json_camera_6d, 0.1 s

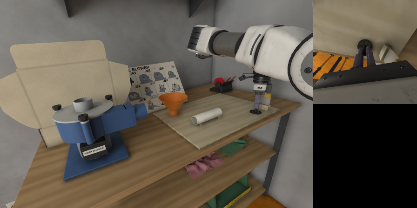R 509 7 726, 8 93 36, 59 -33 73, 11. Base. Camera 362, -9 -93 -36
{"arm": {"position": [0.509, 0.007, 0.726], "rotation": [-0.803, -0.153, 0.577, 0.591, -0.333, 0.735], "gripper": 0.011}, "base": [0.000, 0.000, 0.000]}

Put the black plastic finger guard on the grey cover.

{"arm": {"position": [0.509, 0.001, 0.724], "rotation": [-0.802, -0.153, 0.577, 0.591, -0.332, 0.735], "gripper": 0.000}, "base": [0.000, 0.000, 0.000]}
